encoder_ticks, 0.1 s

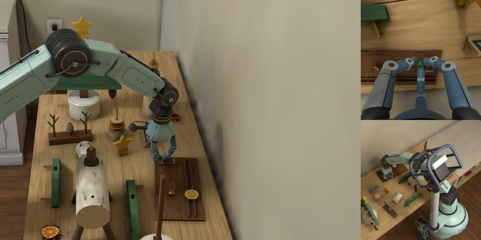R joints -18 44 76 -4 51 -33, 550 190 59, 1 1 -100, 59 81 1, 15, tips 0 -16 146, 12 7 146, -14 8 146. Torso joints 210. Base. Camera 312 -1148 1147, 18 80 -57, 98 -16 8
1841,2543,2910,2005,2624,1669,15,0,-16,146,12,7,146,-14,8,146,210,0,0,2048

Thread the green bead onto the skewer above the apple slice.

1794,2518,2900,1998,2663,1717,0,0,-8,143,2,1,140,-3,2,141,210,0,0,2048
